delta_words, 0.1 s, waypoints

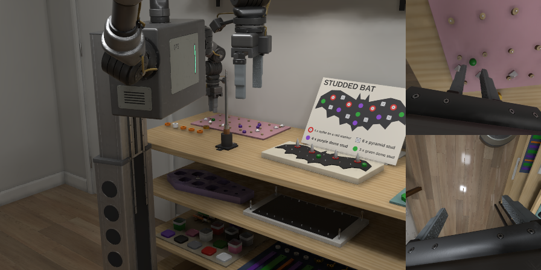R 98 228 1096, 0 100 0, 38 0 92, 110. L 38 612 2427, 0 100 -1, 49 -1 -87, 28. Base. Camera 679, -1 29 96, 100 2 0

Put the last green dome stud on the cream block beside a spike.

R down 1 near 1 L down 3 tipaway 1 B500500499
